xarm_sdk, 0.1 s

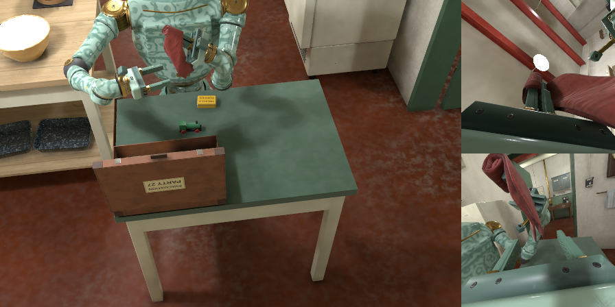R 549 -61 388, -27 96 0, 96 27 0, 74. L 499 -12 511, 0 -79 61, 90 -26 -34, 4. Base. Camera 1883 31 1542, -64 6 -77, 12 99 -2
right.set_servo_cartesian([548.9, -61.0, 388.5, -51.8, -89.9, -22.8])
right.set_gripper_position(569)
left.set_servo_cartesian([499.0, -12.0, 511.0, -29.3, 45.6, -128.2])
left.set_gripper_position(31)
base.move(0.0, 0.0, 0.0)

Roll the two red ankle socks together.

right.set_servo_cartesian([543.8, -47.0, 383.9, -55.4, -89.8, -19.7])
right.set_gripper_position(507)
left.set_servo_cartesian([498.9, -12.0, 510.8, -29.4, 45.6, -128.3])
left.set_gripper_position(0)
base.move(0.0, 0.1, 0.0)
